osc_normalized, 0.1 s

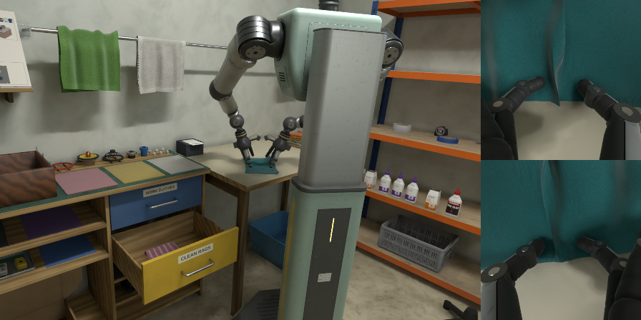R 568 -27 778, 7 33 -94, 98 -22 0, 40, tips 0 -30 145, 23 97 134, 0 27 146, -23 103 129. L 578 91 778, -8 -34 -94, -98 20 1, 39, tips 0 30 145, 23 -102 130, 0 -27 146, -23 -101 131. Base. Camera -1007 502 1286, 93 -21 -29, -20 -98 6

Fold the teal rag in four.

[0.000, 0.000, 0.000, 0.001, -0.005, 0.000, 0.92, 0.000, 0.035, -0.007, 0.000, -0.018, 0.018, 0.000, -0.044, -0.014, 0.000, -0.007, 0.007, 0.000, 0.000, 0.000, 0.000, 0.000, 0.000, 0.93, 0.000, -0.031, -0.013, 0.000, 0.010, 0.003, 0.000, 0.044, -0.019, 0.000, 0.020, 0.016, 0.000, 0.000, 0.000]
